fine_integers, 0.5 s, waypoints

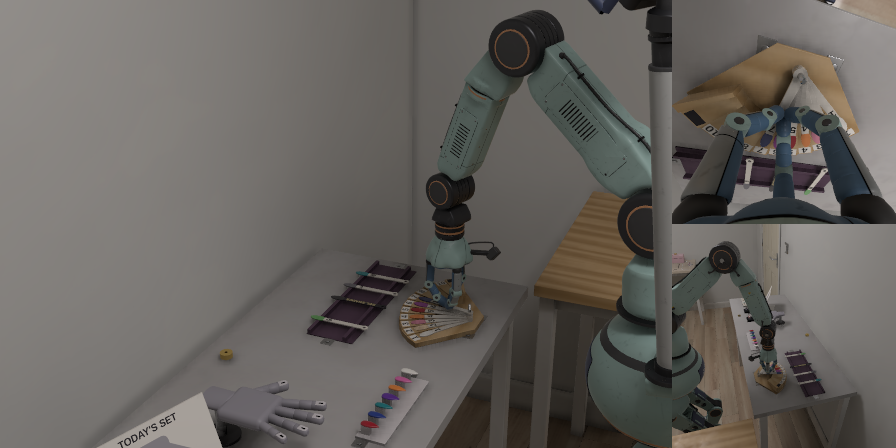R 394 -98 825, -1 1 -100, 25 97 1, 0, tips 0 -9 147, 6 6 146, -6 3 145. Base. Camera -230 1511 1753, 44 -80 -40, -88 -47 -3
39448,-9755,82480,-3886,-31073,-135,0,0,-854,14655,574,585,14648,-608,293,14532,0,0,0

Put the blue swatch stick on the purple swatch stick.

39450,-9757,82320,-3854,-31079,-133,0,0,-504,14455,225,135,14348,-257,141,14331,-24,22,-1
